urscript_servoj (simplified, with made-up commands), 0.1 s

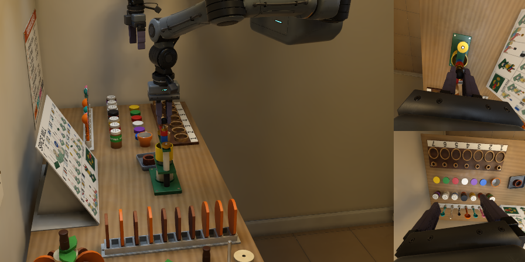R joints -12 120 -13 111 -55 19 117, 361 -534 344, 0 0 -100, 0 100 0, 94. L joints 94 6 -114 89 -66 4 70, 455 -1 230, 0 0 -100, 97 -23 0, 19. Torso joints 672. Base. Camera 1014 1463 868, -38 -83 -40, -91 41 1
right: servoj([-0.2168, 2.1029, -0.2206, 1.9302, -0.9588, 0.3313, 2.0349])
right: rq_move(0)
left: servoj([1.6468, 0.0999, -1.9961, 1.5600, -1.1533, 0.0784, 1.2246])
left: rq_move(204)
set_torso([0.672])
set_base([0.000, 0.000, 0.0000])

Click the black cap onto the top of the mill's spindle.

left: servoj([1.6365, 0.1003, -2.0026, 1.5529, -1.1462, 0.0713, 1.2178])
left: rq_move(255)
